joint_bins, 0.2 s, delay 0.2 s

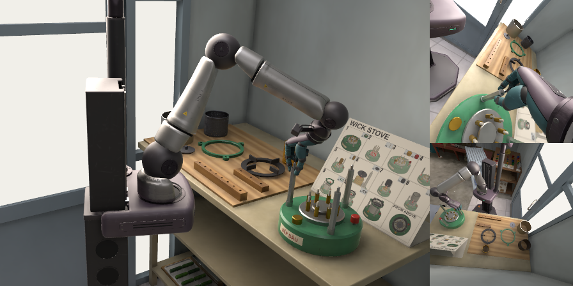R joints -14 29 -40 91 45 95 -141, 461 -14 195, 0 0 -100, -29 96 0, 5, tips 15 32 125, 15 60 126, 6 43 74, -10 40 66, -21 39 60. Torso joints 616. Base. Camera -98 -1204 776, 23 90 -37, 97 -22 6

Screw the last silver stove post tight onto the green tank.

106 104 110 158 142 77 184 0 129 139 122 130 118 122 128 128 127 128 128 127 128 128 127 128 128 128 128
